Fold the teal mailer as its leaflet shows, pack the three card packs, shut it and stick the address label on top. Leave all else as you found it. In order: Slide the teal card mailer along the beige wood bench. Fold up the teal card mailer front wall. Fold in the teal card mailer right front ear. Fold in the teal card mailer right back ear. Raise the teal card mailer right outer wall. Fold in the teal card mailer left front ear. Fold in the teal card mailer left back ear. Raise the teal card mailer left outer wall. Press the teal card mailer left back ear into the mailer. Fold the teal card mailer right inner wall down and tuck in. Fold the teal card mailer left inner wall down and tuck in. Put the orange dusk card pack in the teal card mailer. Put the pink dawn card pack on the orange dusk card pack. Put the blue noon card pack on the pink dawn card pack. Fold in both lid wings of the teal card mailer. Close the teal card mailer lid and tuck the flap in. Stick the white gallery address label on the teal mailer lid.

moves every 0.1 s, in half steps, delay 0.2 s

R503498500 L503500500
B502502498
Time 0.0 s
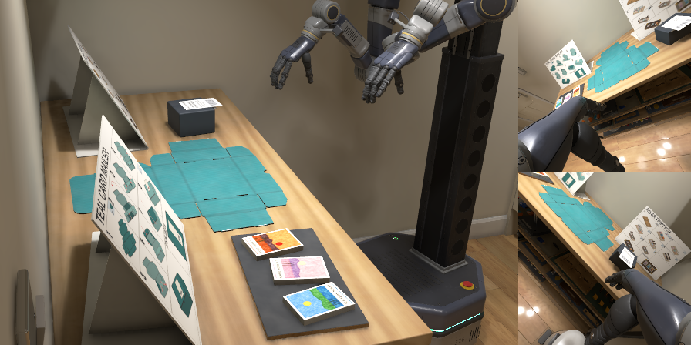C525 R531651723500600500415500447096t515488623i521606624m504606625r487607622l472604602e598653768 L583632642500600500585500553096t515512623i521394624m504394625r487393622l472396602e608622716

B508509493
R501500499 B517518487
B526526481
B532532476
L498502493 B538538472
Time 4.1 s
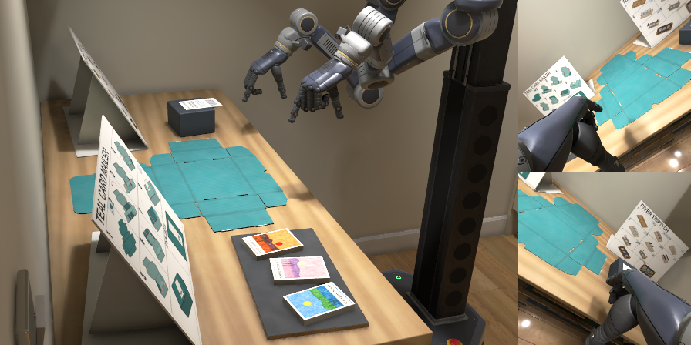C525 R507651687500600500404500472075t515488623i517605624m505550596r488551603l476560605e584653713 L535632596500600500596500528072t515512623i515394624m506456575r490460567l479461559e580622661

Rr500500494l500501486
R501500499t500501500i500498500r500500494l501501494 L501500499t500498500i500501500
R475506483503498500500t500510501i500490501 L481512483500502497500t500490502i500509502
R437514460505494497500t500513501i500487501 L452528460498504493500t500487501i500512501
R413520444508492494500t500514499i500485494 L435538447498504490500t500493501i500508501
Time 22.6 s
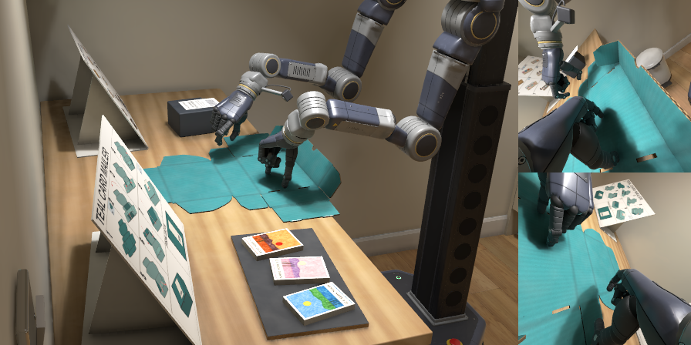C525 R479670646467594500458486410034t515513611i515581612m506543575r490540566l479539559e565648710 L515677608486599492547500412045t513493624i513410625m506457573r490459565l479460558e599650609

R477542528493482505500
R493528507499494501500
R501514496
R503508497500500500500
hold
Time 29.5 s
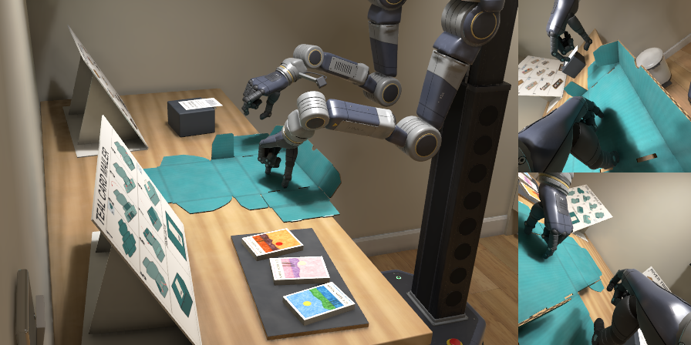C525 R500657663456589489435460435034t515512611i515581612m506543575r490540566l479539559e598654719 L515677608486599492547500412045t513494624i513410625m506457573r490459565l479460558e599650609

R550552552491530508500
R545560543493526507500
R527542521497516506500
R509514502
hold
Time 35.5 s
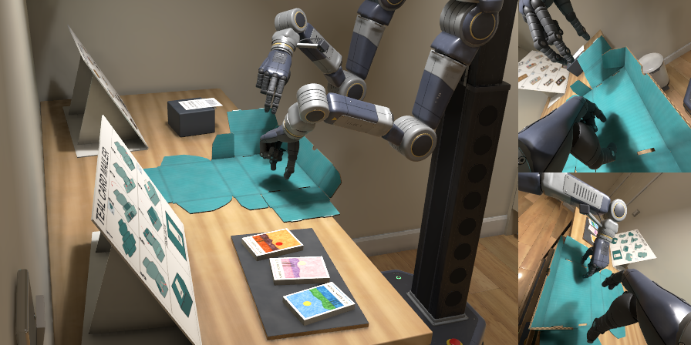C525 R512643646483598489486487402078t515501626i524592627m506595625r490540566l479539559e567649707 L517669605494600496551500414019t516477621i516428625m506457571r490459563l479460557e595648607

Rt500496500m500499500 Lt498521497
Rt499500500m500499500 Li500497492r500500503
R501500501500500500500t500503500 L501498501t500494498i500504500m500499500r499500500
R500506497503496497500 L507492498501492501500t499500498i500500498m500500501r499500500
R495516490507488493500 L514486494502482504500t501501498
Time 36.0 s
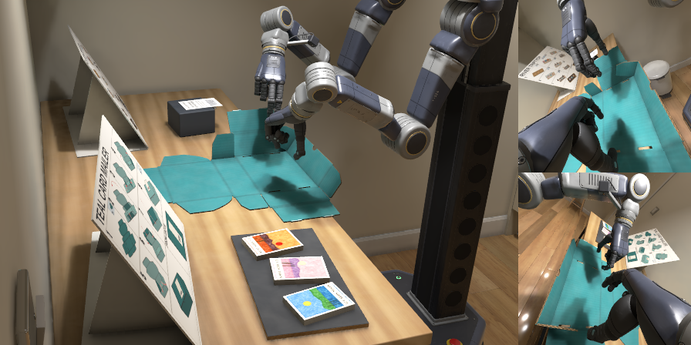C525 R512645644493600496496496400075t515501625i524591626m506591625r490540566l479539559e560645703 L520657602498600500559502419039t515490617i515417617m506457574r490460566l479461559e592647606

R488542481505484497500 L522486493502474507500t499503498
R479572473500484508500 L529490494503468508500t500501499
R476588470499484516500 L532494494503466511500m500500499
R477590472499486516500 L531494495503466511500
R485584481498492511500 L532494497503466511500
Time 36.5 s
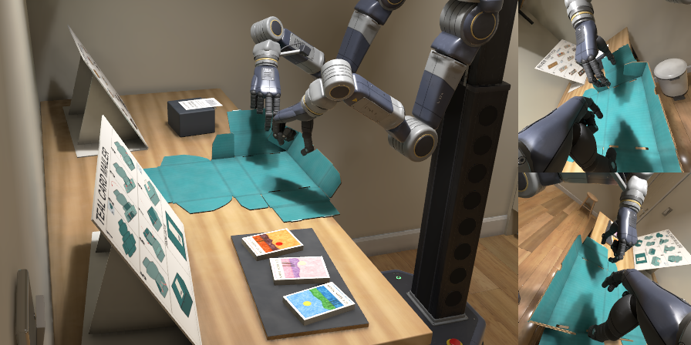C525 R509654640494600499506500400073t515503625i524591626m506591625r490540566l479539559e559645703 L524655601493600501573506432038t515490614i515417615m506457575r490460566l479461559e598650608

R493576493499496507500 L531496495503466511500
R499558499 L531496495503466511500
R500534500499500501500 L532496497502466510500
R503522503 L534500495503466511500
R506526505 L535508494504466514500
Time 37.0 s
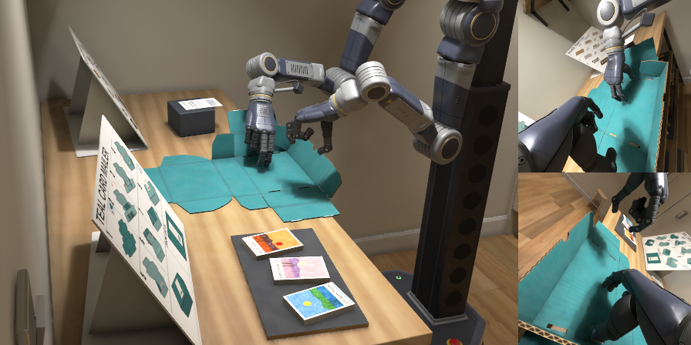C525 R505676635486599499514501401073t515503625i524591626m506591625r490540566l479539559e564647704 L532653599482598500590517460038t515490614i515417615m506457574r490460566l479461559e616654615

R506530505t500498500 L539522489504468514500
Rt501503500i501499500m500498500 L545536486502470515500
Rt501508500i501497500m500496500r500500497l500500498 L549546485501470520500
Rm500496500l501500497 L552550484501472523500
Rm500498500r500500497 L539538487501480517500
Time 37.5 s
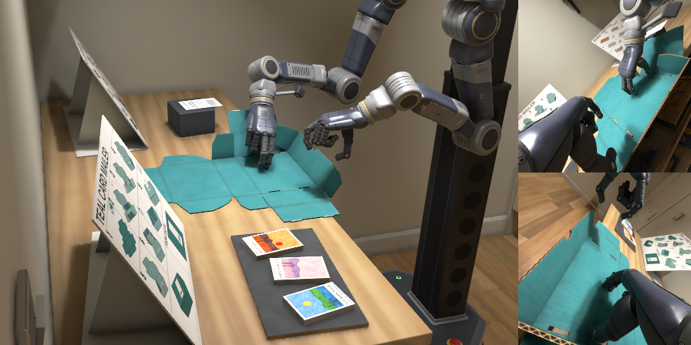C525 R505676635485599496514498401072t514503625i523589625m506591625r490540566l479539559e564647705 L541656597471596497595529488038t515490614i515417615m506457574r490460566l479461559e644650624

Rt502506501i501498501m500501500r500500497l501501497 L515516492
Rt502504501i501498501r500500497
Rt502503500m500502500r500501498l500501499
Rt502502500i501499500
Rm500502500r500501501l500500501
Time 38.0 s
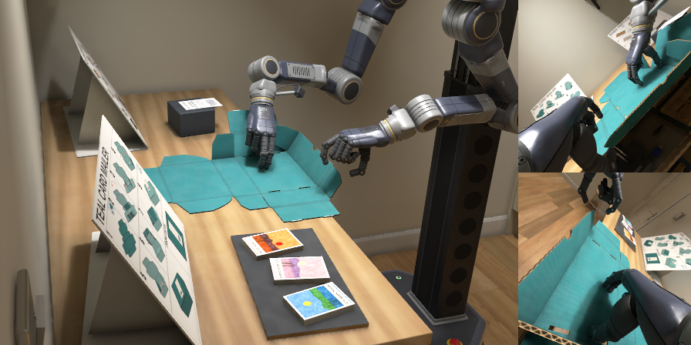C525 R505676635485599496513498401071t513503624i522590625m506588625r490540562l479540555e564647705 L550664594459591491591541504038t515490614i515417615m506457574r490460566l479461559e662640632

Rt502502500i501500500l500499502
Rr500500502
Rt502501501r500500502l500500502 L497502500
L494502497
Rr500500501 L494502497
Rr500500501l501500501 L496502499
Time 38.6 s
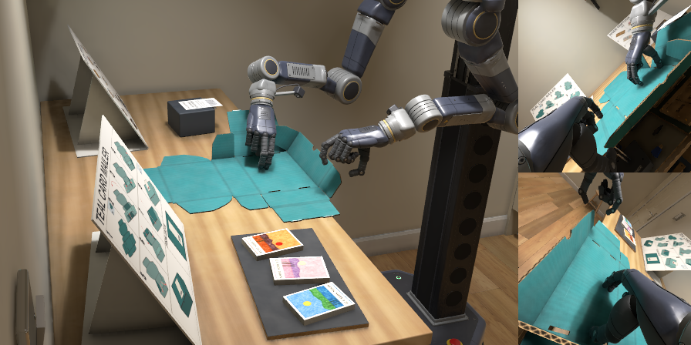C525 R505677635485599496514498401072t513503624i522590625m506590625r490540563l478539557e564647705 L550664594459591491591541504038t515490614i515417615m506457574r490460566l479461559e662640632

hold
hold
L477518493500500497500t500498498i500502497
L454532486501500493500t500497500i500503500
Rt502501500 L440522484501500490500t501492499i501507499m500500498r500500498l500499498
L437506486501500487500t500498500i500501500m500500501r501500500l500499500
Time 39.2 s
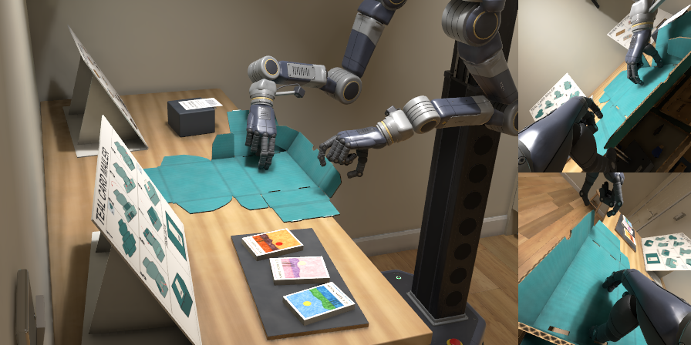C525 R505677635485599497514499401072t513503625i522590625m506590625r490541565l479540558e564647705 L548666593460591491591540504037t515489614i515418614m506457574r490460566l479461559e659642630

L435492498501500484500t500495499i500504498m500500499r500500499l501500499
L436484512500500482500t501493499i501506498m500500497r500500497l501500497
L442484529502500480500t501492499i501507498r500500497l501500497
L450490541502500480500t501504498i500494500m500500502r500500502l500500502
L453508544506500481500t500508498r500500502l500500503
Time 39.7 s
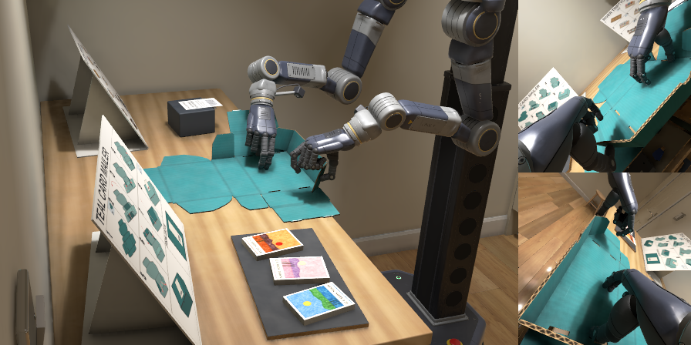C525 R505677635485599496514498401072t513502624i522590625m506590625r490541565l479540558e564647705 L531668592473596492596527504029t515484613i516424612m506457572r490460564l479461558e637652622

L457524542510500482500t501509498r500500502
L468534544509502481500t501505499r500500501l500500501
L484536548506502481500
L507534549505500480500r500500501
L522528544503500479500t501499500
